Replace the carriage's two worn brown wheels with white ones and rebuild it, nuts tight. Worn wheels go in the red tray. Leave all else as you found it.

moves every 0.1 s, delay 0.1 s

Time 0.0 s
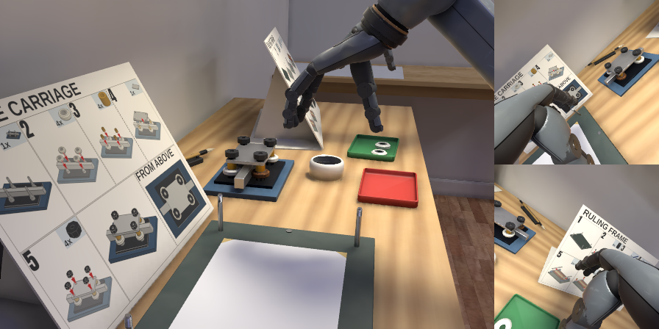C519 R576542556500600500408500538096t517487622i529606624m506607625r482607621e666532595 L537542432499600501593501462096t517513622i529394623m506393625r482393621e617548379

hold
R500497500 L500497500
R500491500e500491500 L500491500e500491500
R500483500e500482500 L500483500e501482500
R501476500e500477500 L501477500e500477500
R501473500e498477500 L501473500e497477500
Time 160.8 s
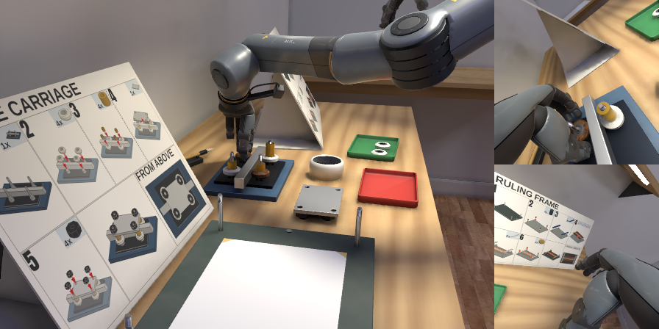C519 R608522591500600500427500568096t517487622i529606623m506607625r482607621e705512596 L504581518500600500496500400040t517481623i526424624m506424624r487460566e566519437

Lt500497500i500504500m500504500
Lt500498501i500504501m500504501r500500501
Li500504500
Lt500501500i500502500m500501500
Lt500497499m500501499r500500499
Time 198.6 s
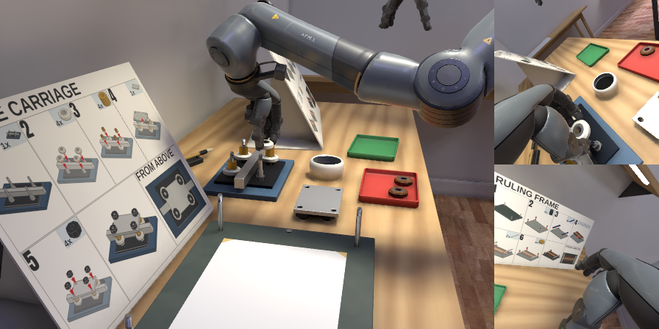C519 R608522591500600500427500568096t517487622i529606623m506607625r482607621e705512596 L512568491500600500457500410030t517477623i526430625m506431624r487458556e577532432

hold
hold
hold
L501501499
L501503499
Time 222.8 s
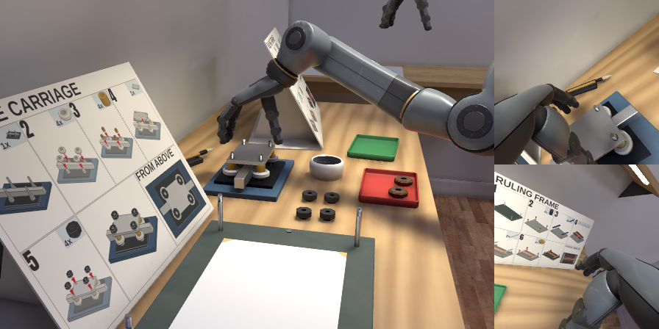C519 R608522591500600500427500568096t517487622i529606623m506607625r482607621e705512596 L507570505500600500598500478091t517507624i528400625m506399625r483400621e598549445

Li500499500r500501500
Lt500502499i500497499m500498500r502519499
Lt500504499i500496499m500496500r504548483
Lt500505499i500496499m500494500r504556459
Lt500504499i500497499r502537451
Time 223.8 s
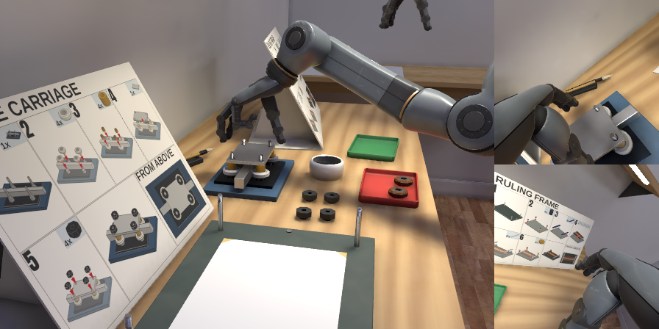C519 R608522591500600500427500568096t517487622i529606623m506607625r482607621e705512596 L507570505500600500597500477096t517513622i529398625m506394625r487460568e598549444

L513493486500521500500t500488502i499510500m500512500
L517494482500526500500t500489501i499509499m500512500
L518496480501527499500t500489500i499509499m500512500
L518498480501527499500t500491500i499511500m500512500
L518499481500526499500t500490500i499512500m500512500
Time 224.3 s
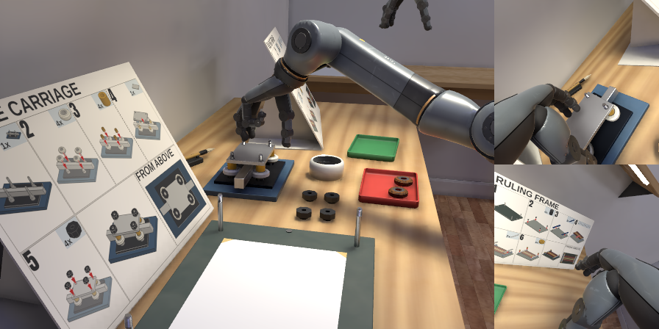C519 R608522591500600500427500568096t517487622i529606623m506607625r482607621e705512596 L515567496500600500580500440069t517497624i527412625m506410625r487460567e601548431

L518500480500526499500t500489500i499511500m500512500
L518500480500527499500t500491500i500505500m500505500
L518501480501527499500t500492500i500503500m500505500
L518502480501526499500t500495499i500505499m500505499r500500499
L517505480500526499500t500501500i500501500m500502500r500501500
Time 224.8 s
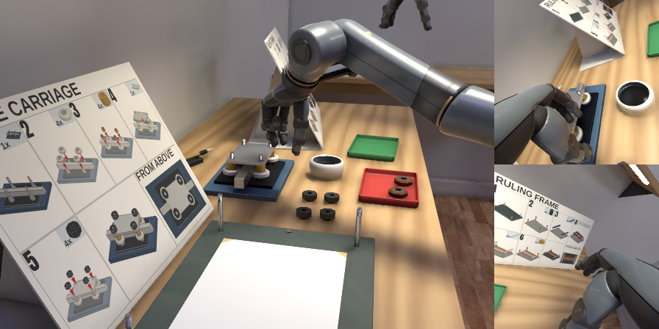C519 R608522591500600500427500568096t517487622i529606623m506607625r482607621e705512596 L525568486499600500541500409044t517484624i526424625m506423625r487460567e603543415

L517507481500527499500t500497499i500502500m500502500r500501500
L515511483500527499500t500499500i500499500m500499500
L514515485500526499500t500499500i500499500
L510519489500525499500m500499500r500499500
L505520493500523499500
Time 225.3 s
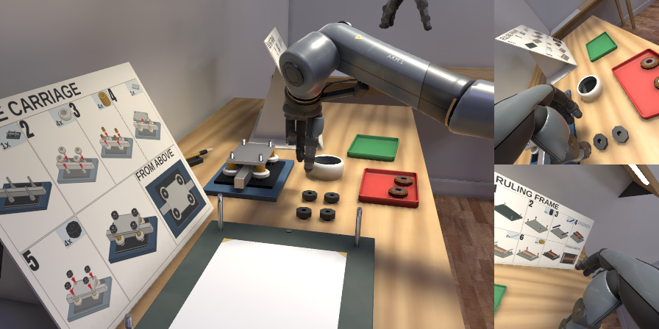C519 R608522591500600500427500568096t517487622i529606623m506607625r482607621e705512596 L534575476500600500487500401041t517482624i526425624m506425624r487460567e602537406

L502513497500514499500
hold
hold
hold
L500511498t500499500
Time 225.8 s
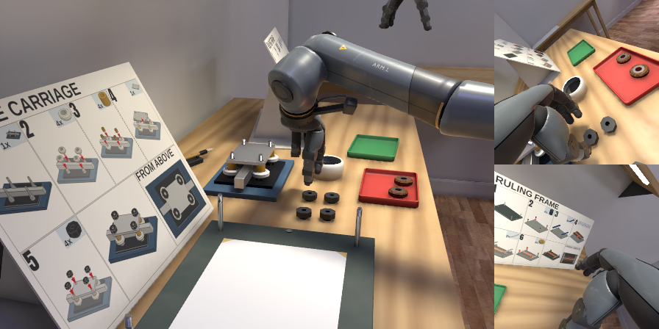C519 R608522591500600500427500568096t517487622i529606623m506607625r482607621e705512596 L534578475500600500475500403041t517482624i526425624m506424624r487459567e600537407

L500523498t501490498i500504499m500504499r500500499
L500524498t500498500i500502500m500502500r500501500
L500518499t500493499i500503500m500503500r500500499
L501509500t501482496i499509499m500509498r500500498
Lt500499500i500501500m500501500r500500501
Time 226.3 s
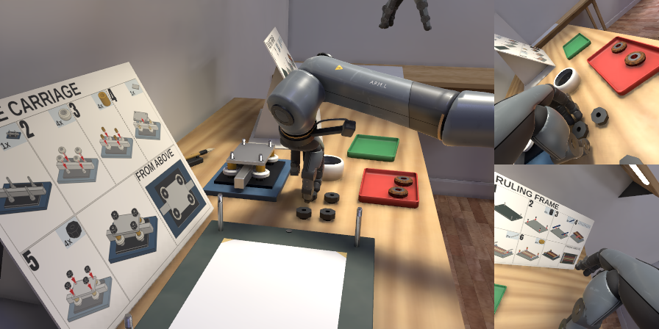C519 R608522591500600500427500568096t517487622i529606623m506607625r482607621e705512596 L534588475501600500475500403031t517476623i526428624m506427624r487460566e601538408

Lt500507502r500500501
Lt499511502i500497501
Lm500498501
Lt500497500i500502500m500502501
L500500500t500493500i499506500m500504501
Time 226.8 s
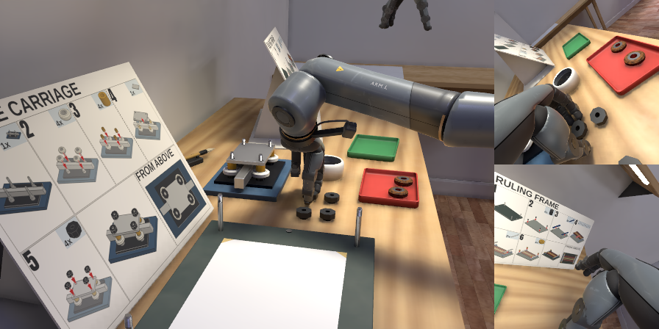C519 R608522591500600500427500568096t517487622i529606623m506607625r482607621e705512596 L534588475500600500475500403035t517479624i526428625m506428625r487460567e601538408

Lm500505500
L500501500t500495500i500505500m500506500
Lt500497499i500502499m500502499
L500500500t501492498i500504499m500504498r500500498
Lt501486496i500506498m500506497r500500497
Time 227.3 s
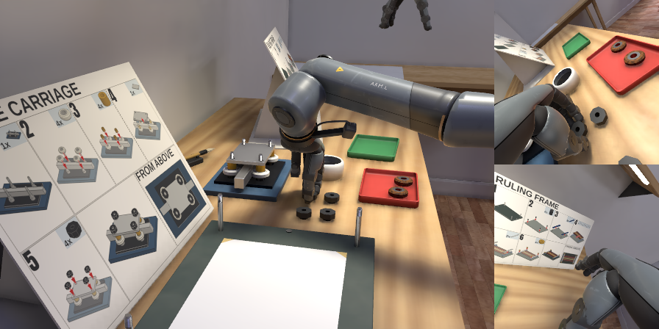C519 R608522591500600500427500568096t517487622i529606623m506607625r482607621e705512596 L534588475500600500475500403023t517473624i525433625m506434625r487460566e601538408

Lt501485496i499507498
L500498500i499508498m500506498r500500497
L500491500r500500497
L499482501500498500500m500507498
L497468503500485500500t502486496r500500497e508502497
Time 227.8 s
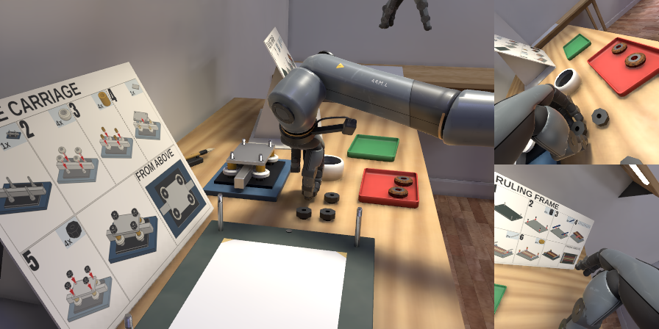C519 R608522591500600500427500568096t517487622i529606623m506607625r482607621e705512596 L534584475500600500476500403020t516471623i525433624m506434624r487460561e601538408

L492457506500471500500e513505498
L480459513500463501500e505506506
L467468521500460501500m500506498r500499498
L460484526500462500500
L460496526500466500500
